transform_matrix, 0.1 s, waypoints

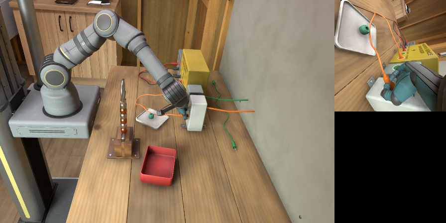R 549 -47 52, 46 0 -89, 1 100 1, 3, tips 18 28 91, 15 49 92, 5 38 52. Base. Camera 375 -840 644, 10 81 -58, 99 -6 8
matrix: -0.890 0.006 0.455 0.549 0.008 1.000 0.002 -0.047 -0.455 0.005 -0.890 0.052; gripper: 0.003; thumb: 0.018 0.028 0.091; index: 0.015 0.049 0.092; middle: 0.005 0.038 0.052
base: 0.000 0.000 0.000

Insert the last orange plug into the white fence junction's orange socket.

matrix: -0.890 0.016 0.455 0.554 0.012 1.000 -0.012 -0.049 -0.455 -0.005 -0.890 0.052; gripper: 0.000; thumb: 0.017 0.049 0.076; index: 0.020 0.028 0.076
base: 0.000 -0.001 0.000
